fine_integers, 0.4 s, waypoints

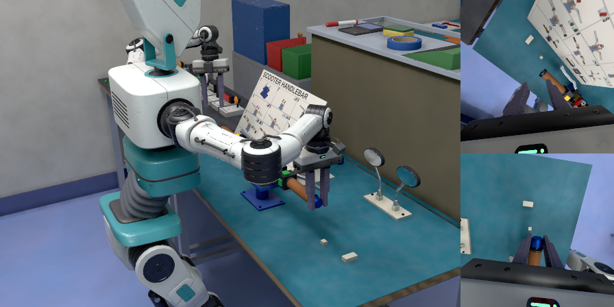R 364 -391 151, 1 -2 -100, -100 2 -1, 30. L 351 287 248, -6 -17 -98, 79 -61 6, 49. Base. Camera -405 -1523 930, 37 83 -41, 90 -43 -5
36428,-39140,15137,21944,-22355,261,3029,35115,28653,24826,27048,13140,-1899,4888,0,0,0

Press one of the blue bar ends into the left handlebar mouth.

36479,-36888,15041,22106,-22384,-91,3,35094,28915,24761,27030,13131,-1917,4888,-1,10,2
